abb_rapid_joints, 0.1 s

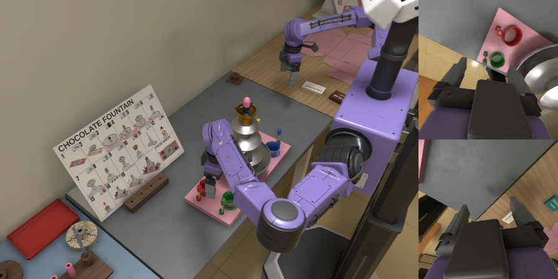R joints 141 76 39 124 -50 -100 32, 410 -319 171, 0 0 -100, 66 -75 0, 94. L joints 152 78 29 128 -52 -100 83, 394 323 168, 1 1 -100, 17 -99 0, 94. Torso joints 743. Base. Camera 31 993 1116, 36 -61 -71, -87 -50 0
T_ROB_R: MoveAbsJ [140.9,75.8,39.4,123.8,-50.3,-100.3,31.9], vmax, fine, tool0;
T_ROB_R: g_MoveTo 93.6;
T_ROB_L: MoveAbsJ [151.6,78.3,28.7,127.8,-52.0,-100.1,83.5], vmax, fine, tool0;
T_ROB_L: g_MoveTo 93.5;
Set_torso [743.0];
Set_base [0.0,0.0,0.0];

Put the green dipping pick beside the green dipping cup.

T_ROB_R: MoveAbsJ [140.9,75.8,39.4,124.0,-50.3,-100.2,32.0], vmax, fine, tool0;
T_ROB_R: g_MoveTo 94.0;
T_ROB_L: MoveAbsJ [148.7,74.1,30.9,124.7,-50.9,-96.9,81.2], vmax, fine, tool0;
T_ROB_L: g_MoveTo 94.0;
